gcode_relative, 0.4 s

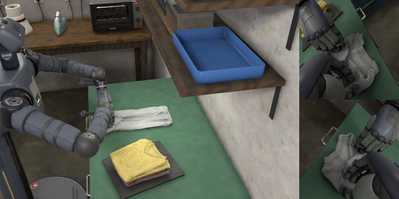R 414 -20 821, 0 0 -100, 8 100 0, 15, tips 15 32 124, 21 62 125, 4 61 125, -12 62 122, -28 64 110. L 418 116 817, 0 0 -100, -10 99 0, 9, tips 15 -34 124, 21 -58 125, 4 -59 125, -13 -54 121, -28 -56 109. Base. Camera 387 -1309 1856, 17 81 -56, 98 -22 -2

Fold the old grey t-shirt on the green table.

T1 G91 G1 X-0.3 Y-0.4 Z25.4
T2 G91 G1 X0.5 Y-0.1 Z24.5 A0.0 B0.0 C0.0 S9.3
